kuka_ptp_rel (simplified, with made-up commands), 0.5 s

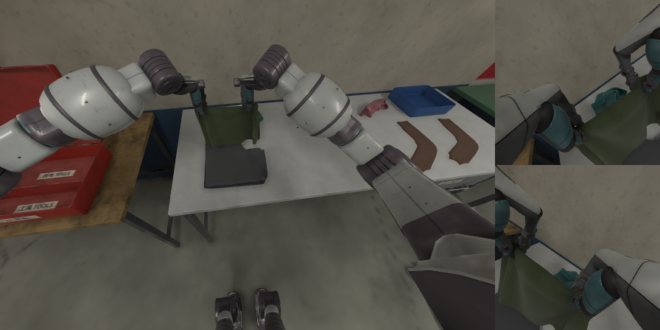R joints 67 31 -46 107 34 -83 43, 766 -65 1063, 10 9 -99, 98 15 11, 3, tips 21 42 154, 30 65 156, 5 67 153. L joints 85 46 -69 109 44 -69 57, 764 121 1066, 11 -9 -99, -98 13 -12, 4, tips 22 -41 154, 30 -64 155, 6 -66 153. Torso joints 522. Base. Head -6 54. Camera 157 -7 1486, 58 -6 -81, -10 -100 0

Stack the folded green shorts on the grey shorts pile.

R: PTP_REL {A1 -6.06, A2 2.97, A3 -1.06, A4 6.86, A5 -6.41, A6 3.18, A7 3.65}
R: GRIP(0.0)
L: PTP_REL {A1 -4.88, A2 2.92, A3 -1.29, A4 6.81, A5 -9.31, A6 1.67, A7 5.91}
L: GRIP(0.3)
